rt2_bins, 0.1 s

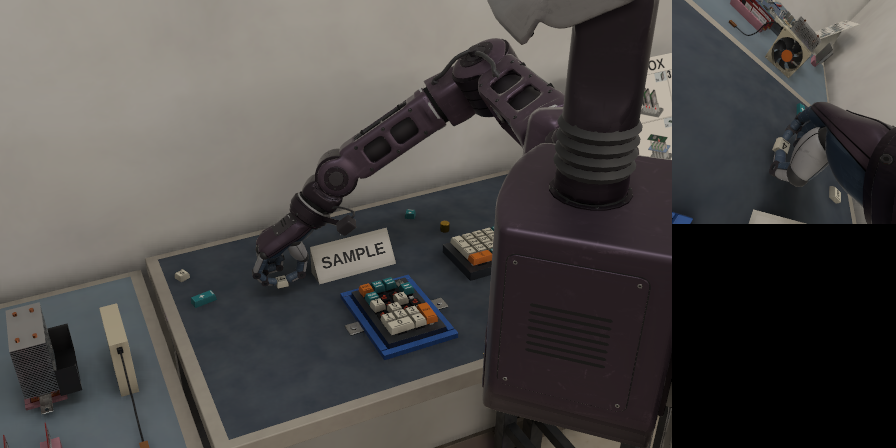R 514 -268 20, 3 2 -100, 78 62 4, 6, tips 14 25 90, 15 51 92, 5 37 57, -9 34 51, -18 34 46. Base. Camera 0 634 758, 36 -78 -52, -92 -39 -4

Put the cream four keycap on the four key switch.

0 116 130 129 128 128 157 245 128 128 128 128 128 128 128 128 128 128 128 128 128 128 128 128 128 128
